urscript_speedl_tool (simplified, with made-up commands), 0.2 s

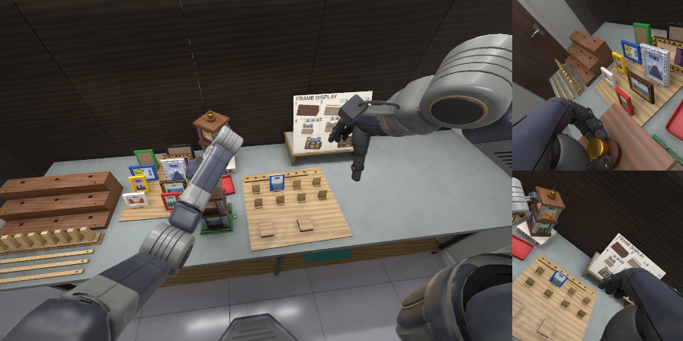R 191 304 312, 0 100 0, -12 0 99, 96, tips 15 -12 123, 21 106 124, 4 106 125, -13 107 122, -28 104 102. L -192 570 456, 0 100 1, 99 0 -10, 21, tips 17 -30 124, 24 -64 124, 6 -69 125, -10 -43 56, -22 -42 51. Base. Head -7 48. Camera 871, 0 75 66, 100 0 0

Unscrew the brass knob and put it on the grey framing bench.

right: speedl(in_tool([0.000, 0.000, 0.000, 0.00, 0.00, 0.00]), a=5)
right: rq_move(0)
right: set_thumb([0.000, 0.000, 0.000])
right: set_index([0.000, 0.000, 0.000])
right: set_middle([0.000, 0.000, 0.000])
right: set_ring([0.000, 0.000, 0.000])
right: set_little([0.000, 0.000, 0.000])
left: speedl(in_tool([0.005, 0.000, 0.004, 0.02, 0.01, -0.01]), a=5)
left: rq_move(192)
left: set_thumb([0.000, 0.023, -0.003])
left: set_index([0.002, -0.020, -0.001])
left: set_middle([0.001, -0.020, 0.000])
left: set_ring([0.000, 0.000, 0.000])
left: set_little([0.000, 0.000, 0.000])
set_base([0.000, 0.000, 0.00])
set_head([0.00, 0.00])
